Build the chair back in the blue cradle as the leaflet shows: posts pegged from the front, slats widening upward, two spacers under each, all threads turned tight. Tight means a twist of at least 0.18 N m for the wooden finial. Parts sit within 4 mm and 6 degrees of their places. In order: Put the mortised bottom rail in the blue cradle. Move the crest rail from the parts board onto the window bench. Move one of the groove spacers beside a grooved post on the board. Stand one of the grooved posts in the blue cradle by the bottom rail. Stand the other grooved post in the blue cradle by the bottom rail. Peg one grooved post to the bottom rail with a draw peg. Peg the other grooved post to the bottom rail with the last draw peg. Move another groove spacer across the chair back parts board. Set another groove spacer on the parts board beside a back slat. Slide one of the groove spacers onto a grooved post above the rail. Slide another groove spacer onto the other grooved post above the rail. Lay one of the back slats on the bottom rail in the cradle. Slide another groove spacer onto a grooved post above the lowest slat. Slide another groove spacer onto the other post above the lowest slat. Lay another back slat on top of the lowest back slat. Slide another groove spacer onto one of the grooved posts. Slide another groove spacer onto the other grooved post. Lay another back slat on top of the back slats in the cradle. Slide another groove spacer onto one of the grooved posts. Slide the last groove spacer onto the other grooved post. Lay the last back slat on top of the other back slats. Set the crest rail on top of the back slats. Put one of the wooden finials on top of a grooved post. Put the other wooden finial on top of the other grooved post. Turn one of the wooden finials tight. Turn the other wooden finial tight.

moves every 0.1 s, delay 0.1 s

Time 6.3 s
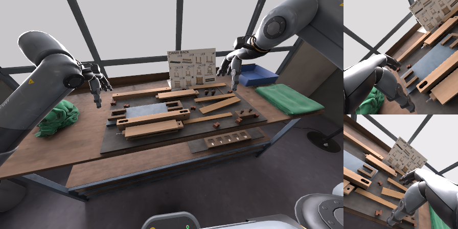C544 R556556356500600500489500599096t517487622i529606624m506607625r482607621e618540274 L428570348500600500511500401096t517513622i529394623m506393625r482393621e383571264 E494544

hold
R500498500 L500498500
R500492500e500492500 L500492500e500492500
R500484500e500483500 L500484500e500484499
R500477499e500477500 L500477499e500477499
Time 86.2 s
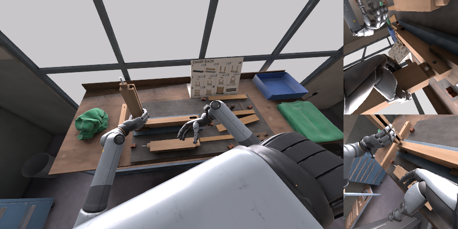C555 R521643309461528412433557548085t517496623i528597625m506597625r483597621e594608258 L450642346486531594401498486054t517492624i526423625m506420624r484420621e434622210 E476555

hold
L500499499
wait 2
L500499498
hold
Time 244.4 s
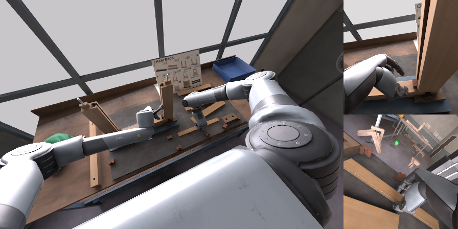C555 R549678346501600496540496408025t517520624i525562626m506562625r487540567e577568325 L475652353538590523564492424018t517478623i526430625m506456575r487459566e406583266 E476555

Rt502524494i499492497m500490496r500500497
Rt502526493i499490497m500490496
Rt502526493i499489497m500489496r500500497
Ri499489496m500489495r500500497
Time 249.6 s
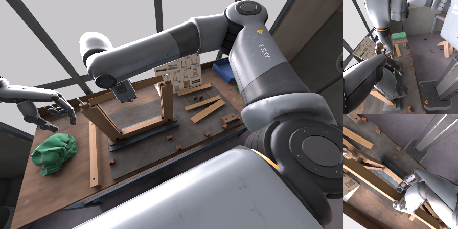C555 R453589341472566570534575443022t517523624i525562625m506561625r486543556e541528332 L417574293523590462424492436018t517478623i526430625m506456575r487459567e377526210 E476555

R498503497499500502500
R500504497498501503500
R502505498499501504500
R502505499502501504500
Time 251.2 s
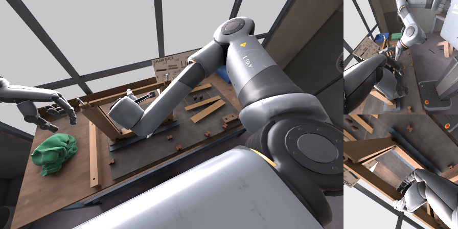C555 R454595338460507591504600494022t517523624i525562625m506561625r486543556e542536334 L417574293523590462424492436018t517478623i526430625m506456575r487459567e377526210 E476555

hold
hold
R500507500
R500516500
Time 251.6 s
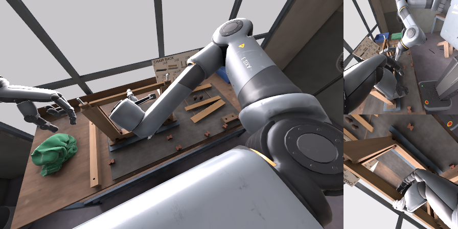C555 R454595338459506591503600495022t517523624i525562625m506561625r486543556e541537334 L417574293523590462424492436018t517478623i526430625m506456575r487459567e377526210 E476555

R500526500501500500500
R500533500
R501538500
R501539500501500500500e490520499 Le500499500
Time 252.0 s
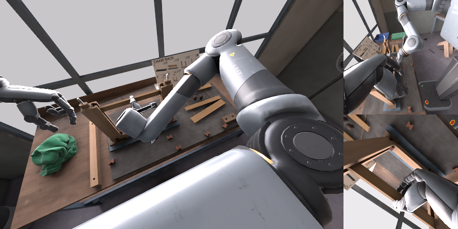C555 R454607338460505591503600495022t517523624i525562625m506561625r486543556e539543334 L417574293522590462424492436018t517478623i526430625m506456575r487459567e377526210 E476555

R501539500
R500539499501499500500
R500539499
R500538499
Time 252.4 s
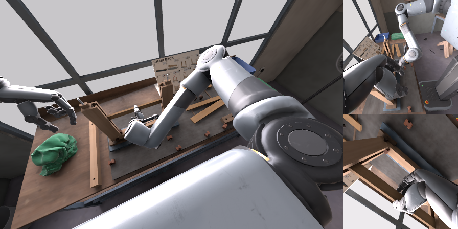C555 R454624338460504591503600497022t517523624i525562625m506561625r486543556e535553333 L417575293522590462424492436018t517478623i526430625m506456575r487459567e377526210 E476555

R501538500501500501500
R501538500
R500537499
R500534499500499500500
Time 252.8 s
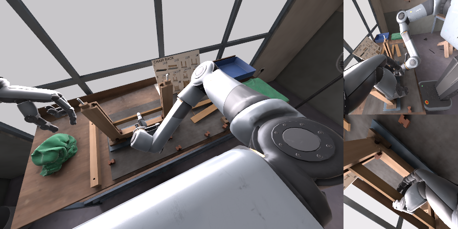C555 R454641338460503592502600498022t517523624i525562625m506561625r486543556e531564331 L417575293522590462424492436018t517478623i526430625m506456575r487459567e377526210 E476555

R501528500e493515494
R501521500e494510495
R501513500500500500500
R500507499
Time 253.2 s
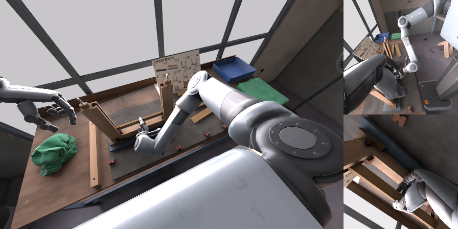C555 R454652338460502591502600498022t517523624i525562625m506561625r486543556e529571328 L417575293523590462424492436018t517478623i526430625m506456575r487459567e377526210 E476555

R500503500
hold
hold
hold
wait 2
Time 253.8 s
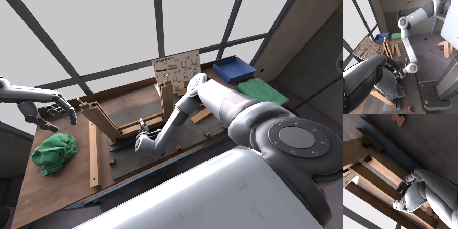C555 R454654338460502591502600498022t517523624i525562625m506561625r486543556e528572327 L417575293523590462424492436018t517478623i526430625m506456575r487459567e377526210 E476555

R500499500
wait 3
Rt501513497i500494498m500494498
Rt499500500i500499500m500499500
Rt500499500i500501500m500501500
Rt500499500i500502500m500502500
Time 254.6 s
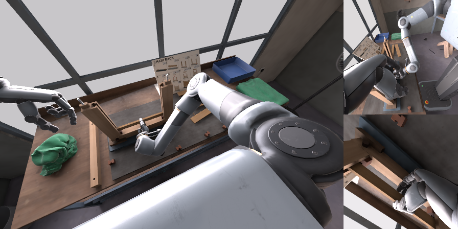C555 R454653338460502591502600498024t517521624i525562625m506562625r486543556e528572328 L417575293523590462424492436018t517478623i526430625m506456575r487459567e377526210 E476555

Rt500499500i500502500m500502500
Rt500498500i500503500m500502500
Rt500496499i501508499m500509499r500498504
Rt500499500i501507500m500510499r500499505
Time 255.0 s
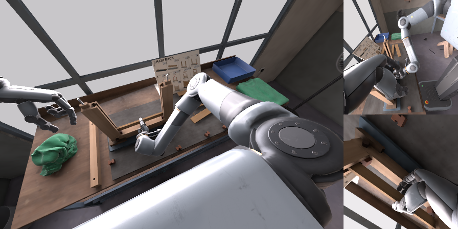C555 R454653338460502591502600498029t517520624i525566625m506565625r486543556e528572328 L417575293523590462424492436018t517478623i526430625m506456575r487459567e377526210 E476555

Rt500502500m500511499r500499505
R501501500t500504500i500501500m500510500r500499506
Rm500510501r500499505
Rm500510502r500499504
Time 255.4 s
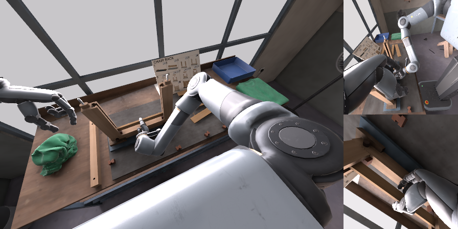C555 R454653338460502591501600498033t517521624i526572625m506569623r487541563e528572328 L417575293522590462424492436018t517478623i526430625m506456575r487459567e377526210 E476555

Rm500510502r500499502
Rm500510502
R501504500m500510502r500500501
R501504499m500510502
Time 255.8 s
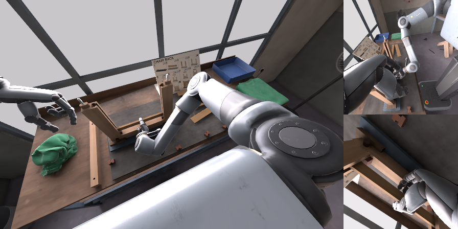C555 R454652338460502591501600498032t517522624i526571624m506570623r487540566e528572328 L417575293522590462424492436018t517478623i526430625m506456575r487459567e377526210 E476555

R502505496m500511502
R504505493m500511502
R506504488m500511502
R508502483m500510502
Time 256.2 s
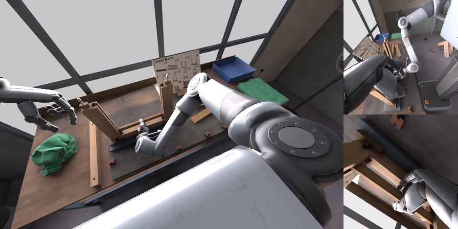C555 R455653336460502591501600498034t517522624i526571624m506572624r487540567e529572328 L417575293523590462424492436018t517478623i526430625m506456575r487459567e377526210 E476555

R509499481m500504501
R508497482m500494499
R506498487m500492499
Rm500493499
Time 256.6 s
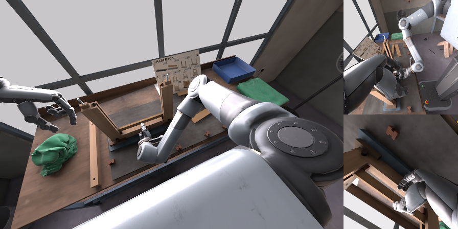C555 R458652328460503591502600498036t517522624i526571624m506577625r487540567e529574327 L417575293523590462424492436018t517478623i526430625m506456575r487459567e377526210 E476555

hold
hold
R500499500
hold
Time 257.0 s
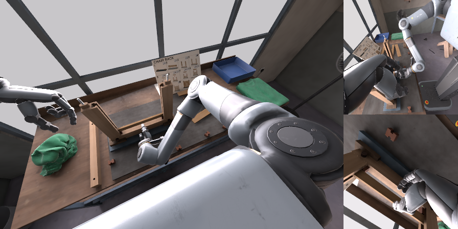C555 R459652328460502591502600498033t517522624i526571624m506572625r487540567e529574327 L417575293523590462424492436018t517478623i526430625m506456575r487459567e377526210 E476555

hold
R500500500t500499500i500502501m500499499
Rt500492501i501510502m500490494
Rt500480501i502520502m500476477
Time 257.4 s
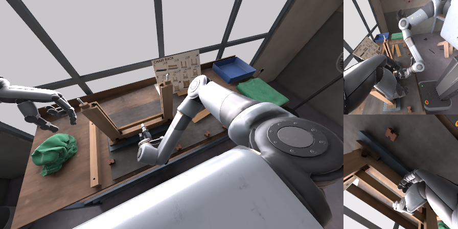C555 R459652328460502591502600498034t517521624i526573625m506571624r487540567e529574327 L417575293523590462424492436018t517478623i526430625m506456575r487459567e377526210 E476555

Rt500472499i503528499m500475463
Rt500475498m500484463
Rt500482497i501514497m500494477
Rm500498490
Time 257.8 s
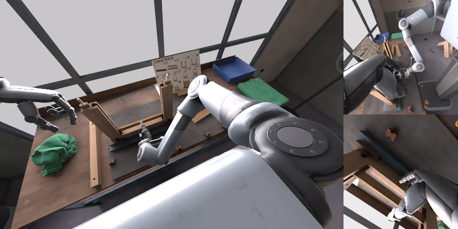C555 R459652328460502591502600498064t517493623i529601625m506545584r487540567e529574327 L417575293523590462424492436018t517478623i526430625m506456575r487459567e377526210 E476555

Rm500499494
Rm500500495
R505501500499500499500t500505501i499491501
R514502500496501496500t500511502i499485501
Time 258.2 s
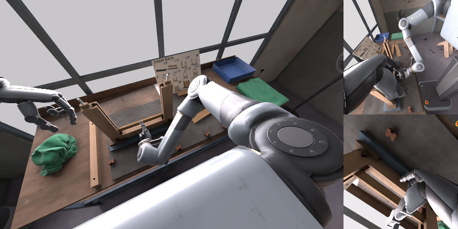C555 R459652328460503591502600498071t517487622i529605624m506544576r487540567e529574327 L417575293523590462424492436018t517478623i526430625m506456575r487459567e377526210 E476555

R526503500491502493500t500513502i499486501
R538504500487503490500t500512501i499489500e525482511
R547506500484504488500i499488500
R550507500483505486500i499489500
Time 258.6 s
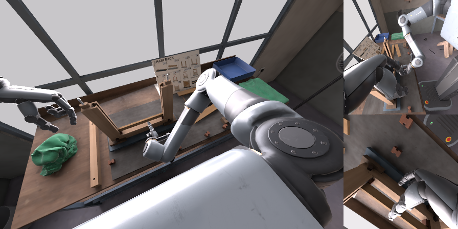C555 R472654327463521591513598483047t517502626i527587625m506544575r487540567e536570330 L417575293523590462424492436018t517478623i526430625m506456575r487459567e377526210 E476555

R550506501482505486500t500503498i499489500
R551506501482505486500t500508499i500495500
R551506500482505486500t500510500i500494500
R551507500482505486500t500511500i500496500
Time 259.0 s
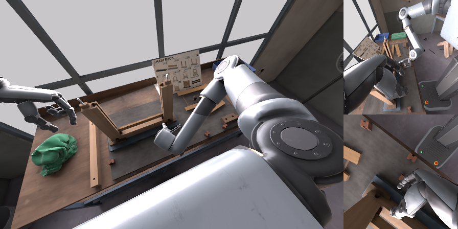C555 R494658327476549584531586458035t517508623i526576625m506544575r487540567e551560333 L417575293523590462424492436018t517478623i526430625m506456575r487459567e377526210 E476555

R551507501482505486500t500511500
R550506502482504486500t500498500i500498500
R550506501482504486500t500503500i499493499m500500499r500500499
R551507501482505485500t500501500i500499500m500500499r500499500e520490495
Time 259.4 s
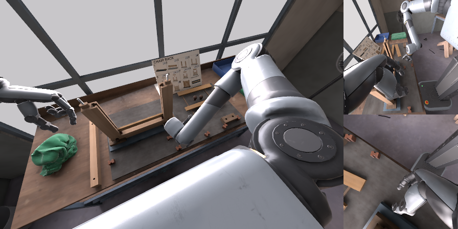C555 R516661327493573568543564436025t517516624i526572625m506544575r487540567e563551332 L417575293523590462424492436018t517478623i526430625m506456575r487459567e377526210 E476555

R551507501482505485500t500505500i500501500m500500501r500499500e519496494 Le501497501
R550507501482505485500t500504500m500500501r500500501
R550507502483505486500
R548508502483504486500
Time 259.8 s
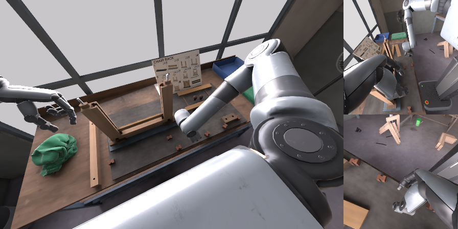C555 R538665327513587547549535421021t517520624i526571625m506544575r487540567e571547330 L417574293523590462424492436018t517478623i526430625m506456575r487459567e377525210 E476555

R541506501485504488500
R531504501489503491500
R519503501493502494500
R508501500
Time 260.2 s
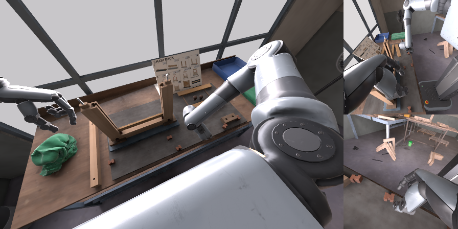C555 R554667327529591529549512414020t517521624i526571625m506544575r487540567e573548329 L417575293523590462424492436018t517478623i526430625m506456575r487459567e377525210 E476555

R502500500
hold
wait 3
R500501500
hold
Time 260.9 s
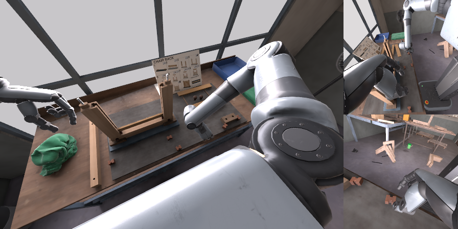C555 R555667327530591528549510413020t517521624i526571625m506544575r487540567e573549329 L417574293523590462424492436018t517478623i526430625m506456575r487459567e377525210 E476555

hold
hold
R501504501
R501509501
R501514501
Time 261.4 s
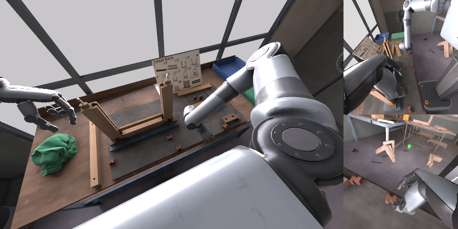C555 R555669327530591528549510413020t517521624i526571625m506544575r487540567e573549329 L417574293523590462424492436018t517478623i526430625m506456575r487459567e377525210 E476555

R501516502
R502515502
R502513502
R501510501
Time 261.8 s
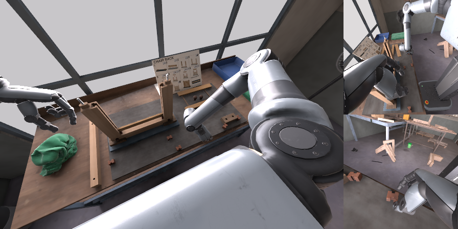C555 R556675328530591527549510413020t517521624i526571625m506544575r487540567e571554330 L417574293523590462424492436018t517478623i526430625m506456575r487459567e377525210 E476555

R501507501e493503502
R500504501e496502501
Re500500500
hold
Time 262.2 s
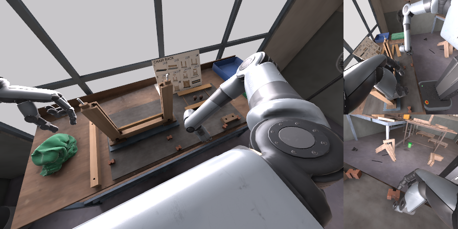C555 R556678328530591527549510413020t517521624i526571625m506544575r487540567e569556330 L417575293523590462424492436018t517478623i526430625m506456575r487459567e377525210 E476555

hold
Rt500503500i500497500
Rt500505500i500494500
Rt500505500
Rt500505500i500494500
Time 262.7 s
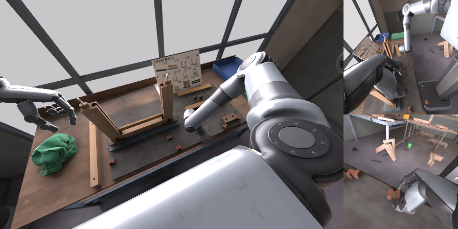C555 R556678328530591528549510413017t517523624i526569625m506544575r487540567e569556330 L417574293523590462424492436018t517478623i526430625m506456575r487459567e377525210 E476555

Rt500505500i500494500
Ri500494500
Rt500505500i500494500
Rt500506498i499493497m500500499r500500499
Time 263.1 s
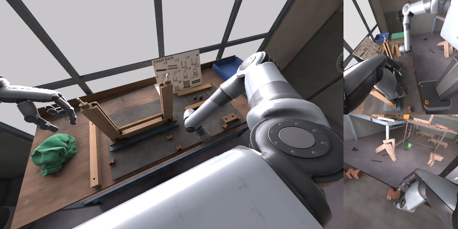C555 R556678328530591528549510413009t517528624i525563626m506544575r487540567e569556330 L417574293523590462424492436018t517478623i526430625m506456575r487459567e377525210 E476555

Rt501514496i499486495m500500497r500500497
Rt502520493i498481491
Rm500500497r500500497
Rt504520494i498481492m500500497r500500497
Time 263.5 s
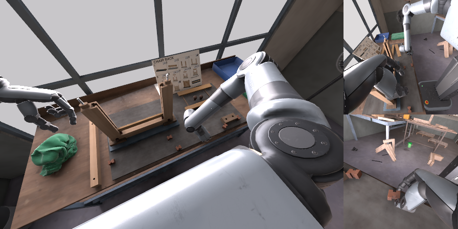C555 R556678328530591528549510413006t515529623i525561625m506544573r487540565e569556330 L417574293523590462424492436018t517478623i526430625m506456575r487459567e377525210 E476555

Rm500500497r500500497
Rt506519494m500500497r500500497
hold
Rm500500497r500500497
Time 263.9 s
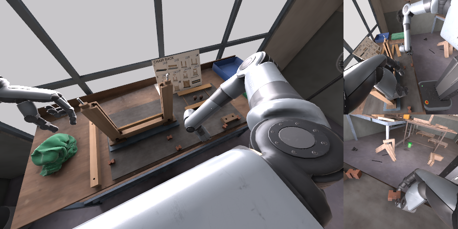C555 R556678328530591528549510413006t514530623i525560624m506544569r487540561e569556330 L417574293523590462424492436018t517478623i526430625m506456575r487459567e377525210 E476555

hold
hold
Rt506519494m500500497r500501498
hold
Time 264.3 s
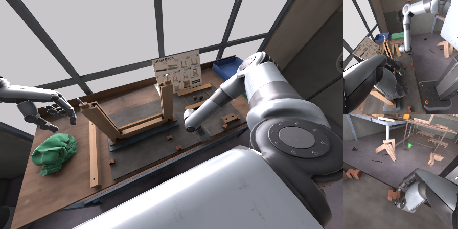C555 R556678328530591528549510413006t515530623i525561625m506544567r487540558e569556330 L417574293523590462424492436018t517478623i526430625m506456575r487459567e377525210 E476555

hold
R500494499m500501499r500501499 L492498496502499502500
R500488499e510495497 L482496491505498504500
R500481499e516491495 L471496484508497507500
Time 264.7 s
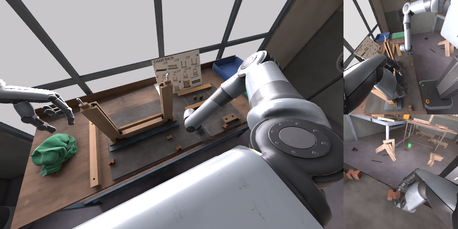C555 R556676328530591528549510413006t515530623i525561625m506544564r487542557e569555330 L415574292521591464425492435018t517478623i526430625m506456575r487459567e378525208 E476555

R501478498e515490495 L463497480511496509500
R500480499e509489497 L459499478512495510500
R499484500 L459502479511495510500
R492485500504504499500 L467503484509496508500
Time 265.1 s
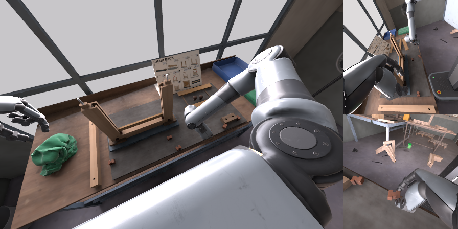C555 R556668328530591528549510414007t516530623i525561625m506545564r487542556e575551329 L399574284511597480430493429018t517478623i526430625m506456575r487459567e382523194 E476555

R483483500510509498500 L477502490506497506500
R471477500516514498500 L488501495
R462470499521519498500 L496501498501500501500
R458467499523522498500
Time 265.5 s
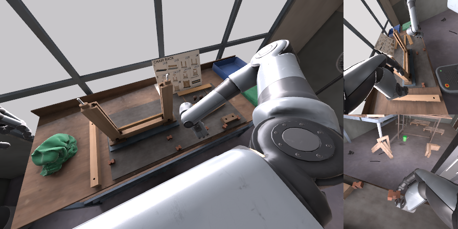C555 R547659328537585538536525410007t516530623i525561625m506545564r487542556e575547329 L390575280504599488433494426018t517478623i526430625m506456575r487459567e386522184 E476555

R456466500523524499500
R456466500523525501500t506520494r500501500
R456467500522525502500e478486506
R457469501521526502500e477487506
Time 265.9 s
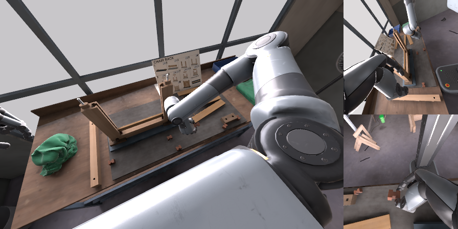C555 R529644328553569549504555417007t516530623i525561625m506545564r486543556e569543331 L390575280504599488433494426018t517478623i526430625m506456575r487459567e387522184 E476555

R457469501521526503500
R457470501520527505500
R457470502519527506500
R458471502518527507500
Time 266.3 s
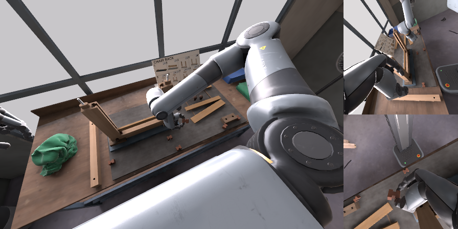C555 R512630329569558544472576442007t516529623i525561625m506545564r486543556e559538333 L390575280504599488433494426018t517478623i526430625m506456575r487459567e387522184 E476555

R458471502518528508500
R459472502516528508500e480487500
R459473502515528509500e479486499
R459473502514528510500e481487498
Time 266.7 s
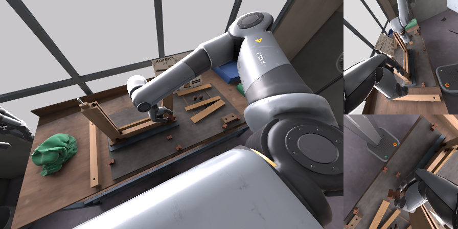C555 R494618329577557527447582479007t516529623i525561625m506545564r486543556e550534333 L390575280504599488433494426018t517478623i526430625m506456575r487459567e387522184 E476555

R459474502514529511500
R459475502513529512500
R460476502511529513500
R460477501510529513500
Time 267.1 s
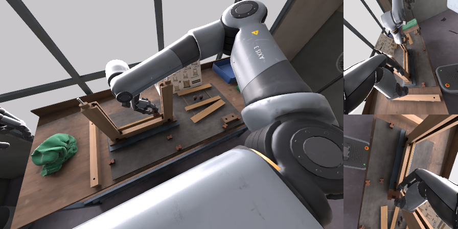C555 R476607329575566506434572521007t516529623i525561625m506545564r486543556e542528332 L390574280504599488433494426018t517478623i526430625m506456575r487459567e387522184 E476555

R461478501509529514500
R460478501508529514500e484489495
R460479501507529515500
R461480501506529515500
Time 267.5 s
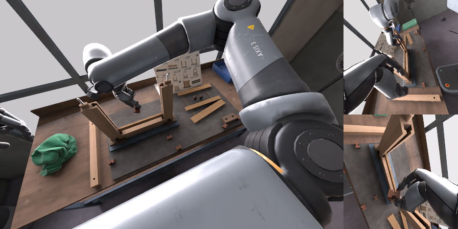C555 R458598329558580486439554558007t517529623i525561625m506545564r486543556e535525331 L390574280504599488433494426018t517478623i526430625m506456575r487459567e387522184 E476555

R461481501504530516500
R461482501503530516500
R461483501502529516500
R461484500501528516500e484496494
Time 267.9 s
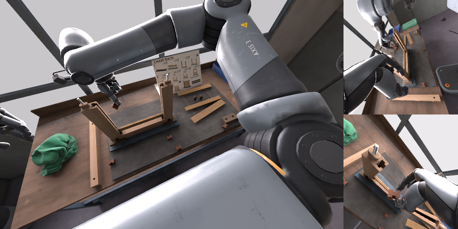C555 R440591329528591471461539583007t517529623i525561625m506545564r486543556e528523329 L390574280504599488433494426018t517478623i526430625m506456575r487459567e387522184 E476555

R464485500501527515500
R471488499500522513500
R480492499500515509500
R490496500500508505500
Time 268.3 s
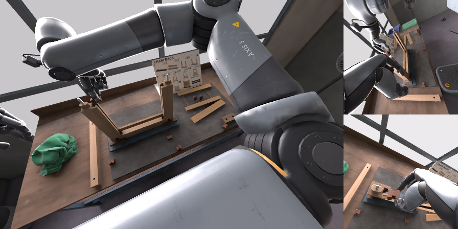C555 R425585329498594466486534593007t517529623i525561625m506545564r486543556e522522327 L390574280504599488433494426018t517478623i526430625m506456575r487459567e387522184 E476555

hold
hold
hold
R500504499500500499500
